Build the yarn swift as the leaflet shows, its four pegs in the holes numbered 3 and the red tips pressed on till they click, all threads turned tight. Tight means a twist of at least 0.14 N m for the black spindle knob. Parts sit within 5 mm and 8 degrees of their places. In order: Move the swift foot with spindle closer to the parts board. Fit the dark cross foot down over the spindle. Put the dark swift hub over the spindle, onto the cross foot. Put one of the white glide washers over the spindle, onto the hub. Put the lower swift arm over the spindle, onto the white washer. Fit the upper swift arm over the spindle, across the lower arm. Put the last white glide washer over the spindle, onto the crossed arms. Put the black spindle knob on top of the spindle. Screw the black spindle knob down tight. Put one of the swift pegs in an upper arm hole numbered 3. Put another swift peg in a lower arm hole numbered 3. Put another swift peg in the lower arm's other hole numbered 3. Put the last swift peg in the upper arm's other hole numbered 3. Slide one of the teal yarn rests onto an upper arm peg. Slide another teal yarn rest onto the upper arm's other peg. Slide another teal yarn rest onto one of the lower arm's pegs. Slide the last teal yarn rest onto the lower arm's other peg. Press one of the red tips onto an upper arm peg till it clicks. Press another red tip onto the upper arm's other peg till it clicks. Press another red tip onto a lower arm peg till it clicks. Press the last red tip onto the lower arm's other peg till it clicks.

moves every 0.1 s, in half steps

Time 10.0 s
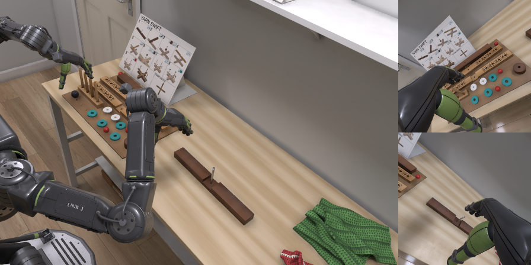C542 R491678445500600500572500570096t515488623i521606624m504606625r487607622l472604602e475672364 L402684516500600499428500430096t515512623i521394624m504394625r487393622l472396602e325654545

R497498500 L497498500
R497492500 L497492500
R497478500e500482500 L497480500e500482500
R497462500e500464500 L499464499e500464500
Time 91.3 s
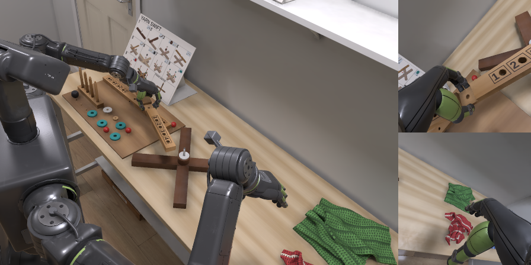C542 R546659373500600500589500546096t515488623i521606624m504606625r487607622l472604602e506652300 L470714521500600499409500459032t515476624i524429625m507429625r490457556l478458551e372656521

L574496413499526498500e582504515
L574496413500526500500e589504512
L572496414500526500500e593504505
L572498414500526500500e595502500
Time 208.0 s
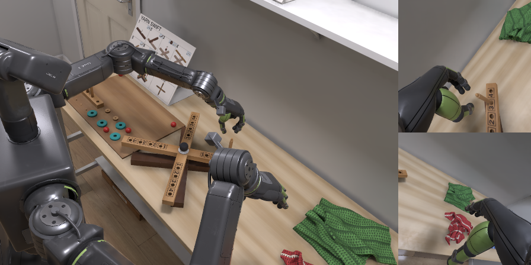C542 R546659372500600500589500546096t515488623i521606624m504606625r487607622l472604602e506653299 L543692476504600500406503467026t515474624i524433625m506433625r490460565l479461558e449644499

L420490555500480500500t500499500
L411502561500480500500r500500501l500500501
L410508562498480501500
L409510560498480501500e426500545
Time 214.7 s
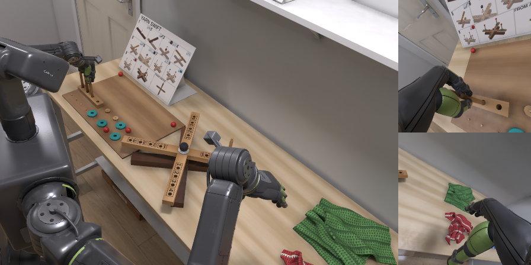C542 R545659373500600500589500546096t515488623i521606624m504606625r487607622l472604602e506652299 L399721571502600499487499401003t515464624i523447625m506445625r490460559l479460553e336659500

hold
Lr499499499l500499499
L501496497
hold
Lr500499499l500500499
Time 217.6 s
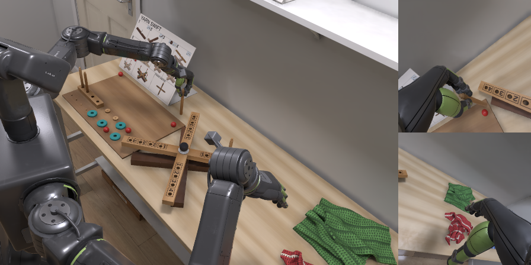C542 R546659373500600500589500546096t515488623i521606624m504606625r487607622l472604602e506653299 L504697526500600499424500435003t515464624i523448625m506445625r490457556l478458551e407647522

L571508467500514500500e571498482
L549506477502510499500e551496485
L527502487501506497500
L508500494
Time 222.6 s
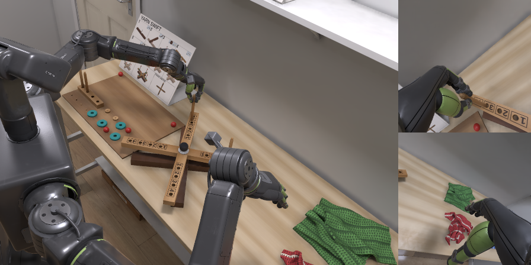C542 R546659373500600500589500546096t515488623i521606624m504606625r487607622l472604602e506652299 L512699523505600499420503440003t514464624i523448626m506445625r490457556l478458551e414649520

L496508500
L497510499
L497510499
L497510499
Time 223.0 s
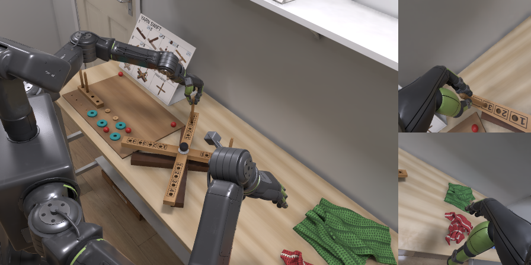C542 R546659373500600500589500546096t515488623i521606624m504606625r487607622l472604602e506652299 L512702523506600498420504440003t514464624i523448626m506445625r490457556l478458551e414650521

L497510499
L497510499
L497508499
L499508498
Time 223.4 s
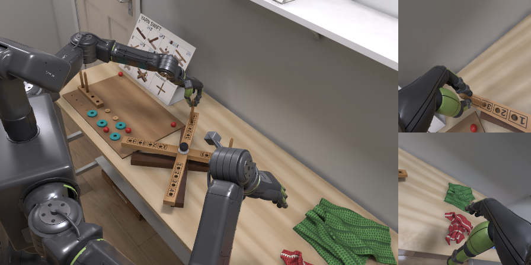C542 R546659373500600500589500546096t515488623i521606624m504606625r487607622l472604602e506652299 L512704523506600498420504440003t514464624i523448626m506445625r490457556l478458551e414651521

L499510498
L497510499
hold
L498500501
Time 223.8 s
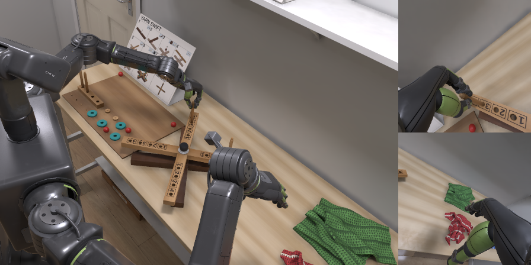C542 R546659373500600500589500546096t515488623i521606624m504606625r487607622l472604602e506652299 L512706522506600498420504440003t514464624i523448626m506445625r490457556l478458551e414652521

hold
hold
Lt500493498i500503499m500505498
Lt500498499i500501499m500502499
Lt500501500i500499500m500499500
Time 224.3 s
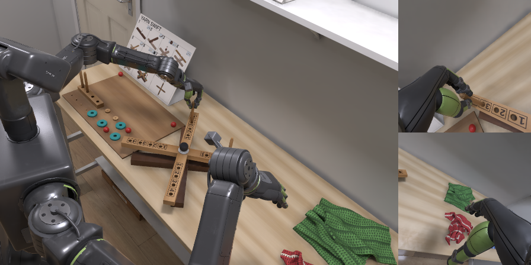C542 R546659373500600500589500546096t515488623i521606624m504606625r487607622l472604602e506652299 L512706523506600498420504440004t514465624i524448625m506444625r490457556l478458551e414652520

Lt500503500i500496500m500497500
Lt500505500i500495500m500495500
Lt500507500i501487500m500493500r500502504l500501504
Lt500504500i500491500r500501503l500501503
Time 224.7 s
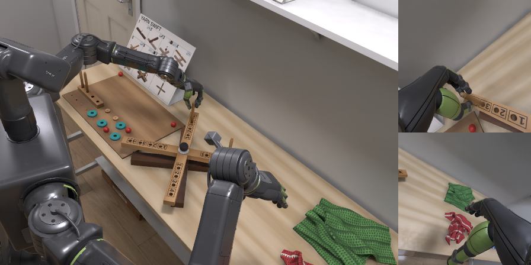C542 R546659373500600500589500546096t515488623i521606624m504606625r487607622l472604602e506652299 L512706523506600498420504440017t514470624i524439625m506438625r490458557l478459552e414652520

Lt501501500i500494500m500497500r500502507l501502506
L497494499t501503500i499496500m500496500r500501504l501501502
L497478499l500500502
L496460500r500500502l500500502
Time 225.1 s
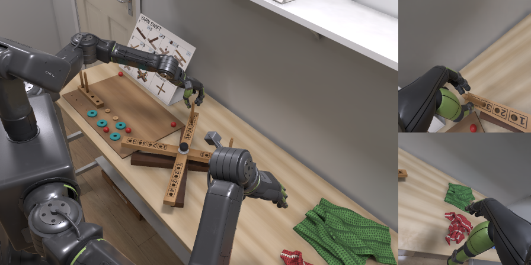C542 R546659373500600500589500546096t515488623i521606624m504606625r487607622l472604602e506652299 L512704523506600499420504440024t515473624i523433625m506434625r490459562l478460556e414651521

L488438503i500499500r500500502e492474502
L475426512500498500500t500500501r500500502e478468504
L446448525500490500500r500500502l500500502e451480509
L418486538498482501500r500500502e437496512
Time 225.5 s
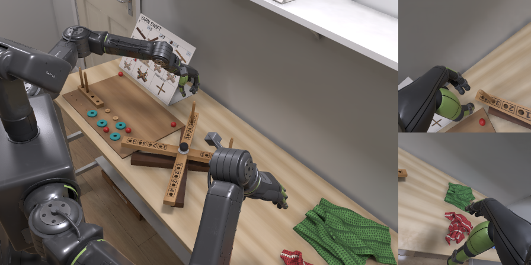C542 R546659372500600500589500546096t515488623i521606624m504606625r487607622l472604602e506653299 L504693526506600499423504436026t515474625i523433625m506433625r490459565l478460558e408646522

L405502546498478501500
L400510546499480503500l501501501
L398514547499480503500
L400514546499480503500
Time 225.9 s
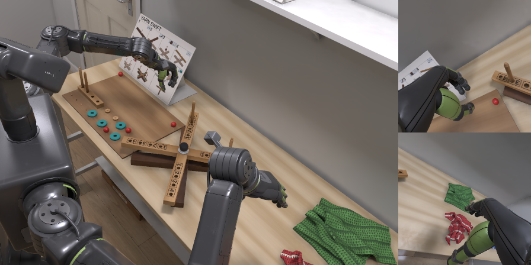C542 R546659373500600500589500546096t515488623i521606624m504606625r487607622l472604602e506652299 L483695536506600499434503425025t515473625i523433625m506433625r490460566l479461560e389648523

L402512545501480502500
L402510545501480502500
L400512546499480503500
L398514547499480503500
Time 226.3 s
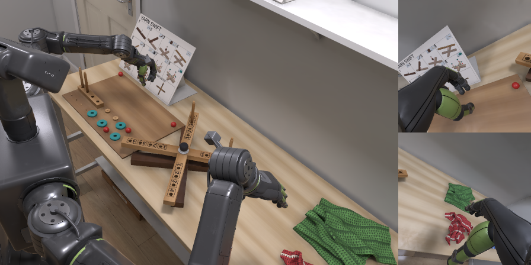C542 R546659373500600500589500546096t515488623i521606624m504606625r487607622l472604602e506652299 L462698546505600499446502416025t515473625i523433625m506433625r490460566l479461560e372651521

L400514546499480503500
L402512545499480503500
L401510544501480502500
L399512545501478502500
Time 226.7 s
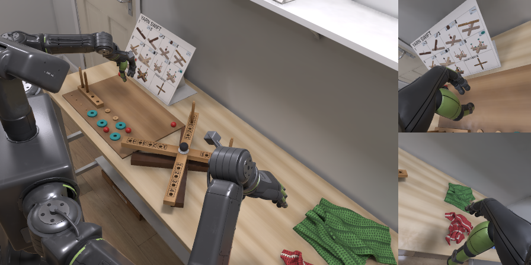C542 R546659373500600500589500546096t515488623i521606624m504606625r487607622l472604602e506652299 L443701555504600499457501409025t515473625i523433625m506433625r490460566l479461560e356653515

L399512544499480503500e445510468
L399512544499480503500e449514466
L399512545500480500500e454510466
L402510545500480500500e459508468
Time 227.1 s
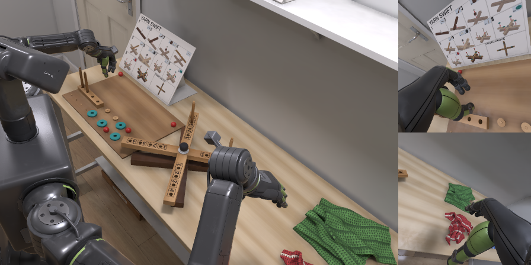C542 R545659373500600500589500546096t515488623i521606624m504606625r487607622l472604602e506653300 L421705565503600499472500404025t515473625i523433625m506433625r490460566l479461560e345656508

L401510544499480503500e464508470
L403512543499480503500
L410510539501480502500
L419510535501484502500
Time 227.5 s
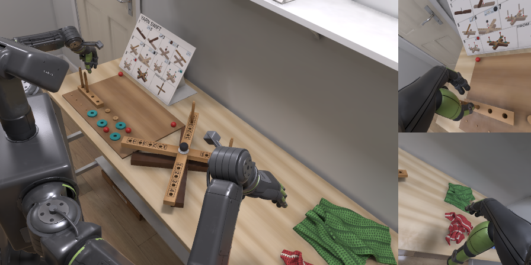C542 R545659373500600500589500546096t515488623i521606624m504606625r487607622l472604602e506652299 L399708576502600499488499401025t515473625i523433625m506433625r490460566l479461560e338657502

L437506527501488502500
L459504517501492502500
L481500507
L494498501500498500500
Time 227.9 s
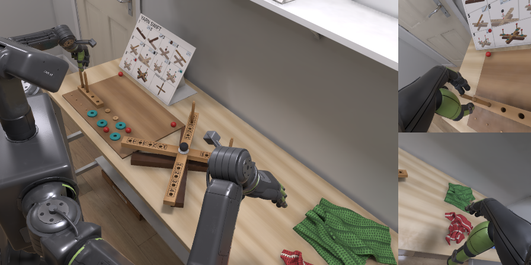C542 R545659373500600500589500546096t515488623i521606624m504606625r487607622l472604602e506652299 L391709580502600499493499400025t515473625i523433625m506433625r490460566l479461560e336657500

hold
hold
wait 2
L505496496
hold
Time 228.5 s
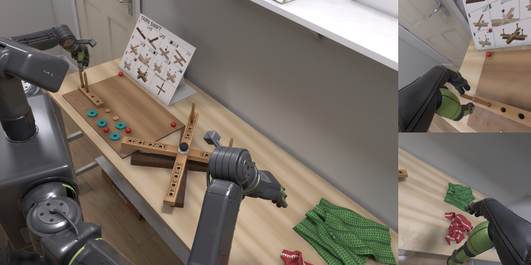C542 R545659373500600500589500546096t515488623i521606624m504606625r487607622l472604602e506652299 L391709579502600499493499400025t515473625i523433625m506433625r490460566l479461560e336657500

hold
hold
L499510498
L499522498
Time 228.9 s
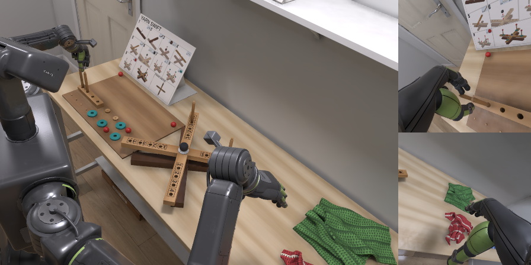C542 R545659373500600500589500546096t515488623i521606624m504606625r487607622l472604602e506652299 L391710579502600499493499400025t515473625i523433625m506433625r490460566l479461560e336656500

L499532498
L499536498
L499532498e503510503
L499526498e503510503
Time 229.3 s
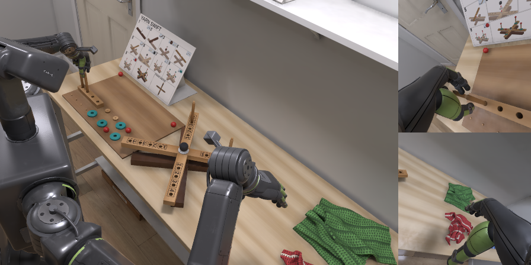C542 R545659373500600500589500546096t515488623i521606624m504606625r487607622l472604602e506652299 L391718579502600499493499400025t515473625i523433625m506433625r490460566l479461560e337657501

L499520498
L499512498
L499504498
hold
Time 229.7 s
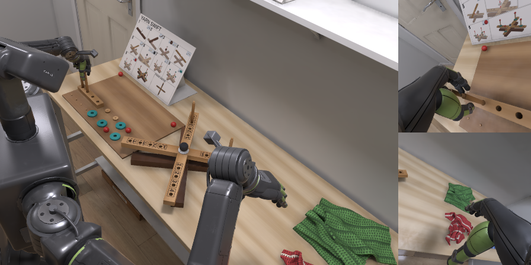C542 R545659373500600500589500546096t515488623i521606624m504606625r487607622l472604602e506652299 L391721579502600499493499400025t515473625i523433625m506433625r490460566l479461560e337657501

hold
Lt500494500i500505500m500505500
hold
Lt500494500i500505500m500505500
Lt500494500i500505500m500505500
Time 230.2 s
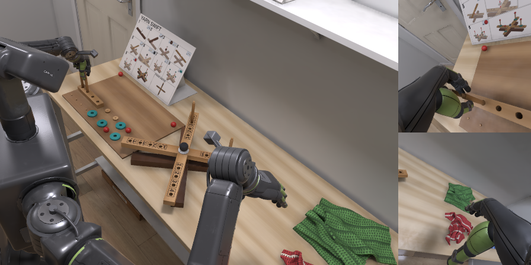C542 R545659373500600500589500546096t515488623i521606624m504606625r487607622l472604602e506652299 L391721579502600499493499400015t515468625i523437625m506438625r490460566l479461560e337657501

Lt500494500i500505500m500505500
Lt500494500i500505500m500505500
Lt500494500i500506500m500505500
Lt500499499i500502500m500503500
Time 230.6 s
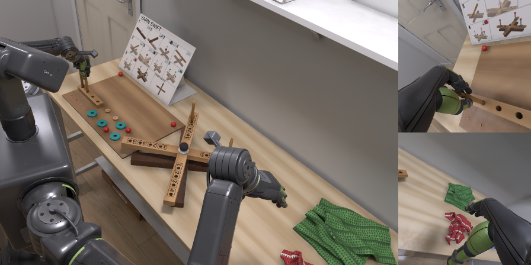C542 R545659373500600500589500546096t515488623i521606624m504606625r487607622l472604602e506652299 L391721579502600499493499400005t515463625i524442626m506443626r490460566l479461560e337657501

Lt500494498i499502499m500502499l500500499
Lt501489496i499504498m500503498r500500497l500500498
Lt501486495i499505498m500504497l501500497
Lr500500497
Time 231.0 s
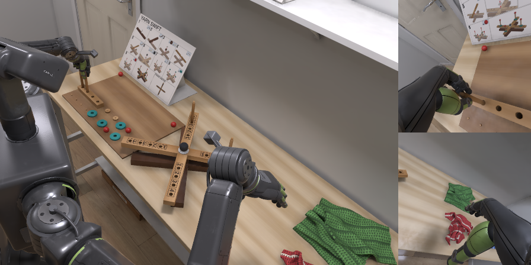C542 R545659373500600500589500546096t515488623i521606624m504606625r487607622l472604602e506652299 L391721579502600499493499400003t515461624i524443626m506443625r490460564l479461558e337657501

Li499507497m500506497r500500497l501499497
Lr500500497
Ll500500498
L501494497i498506498r500500497l500500498
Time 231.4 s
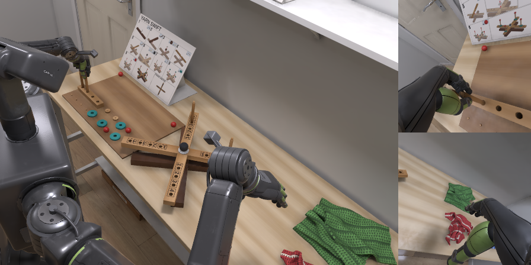C542 R545659373500600500589500546096t515488623i521606624m504606625r487607622l472604602e506652299 L391721579502600499493499400002t515461624i524443625m506443625r490460561l479460555e337657501

L501480497
L500462496r500499497l500499498
L506440489
L518426476500502500500
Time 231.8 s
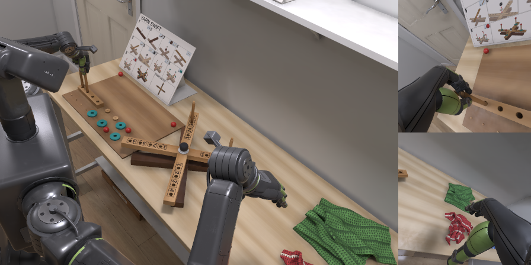C542 R545659373500600500589500546096t515488623i521606624m504606625r487607622l472604602e506652299 L392714579502600499493499400002t516461624i524443625m506443625r491459558l479460553e336657500

L535434453500510500500r499499498l500499499
L550454433500520500500
L560466419500524500500e490506489
L564470415500524500500e498506496
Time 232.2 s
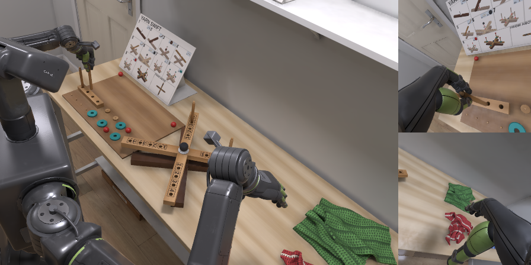C542 R545659373500600500589500546096t515488623i521606624m504606625r487607622l472604602e506652299 L400704568502600499484500401002t516461624i524443625m506443625r490458556l478459552e334657498

L563474418498522501500e501502502
L563476418498522501500e505500506
L567476416500522500500e516498515
L568476418500522500500e517498518
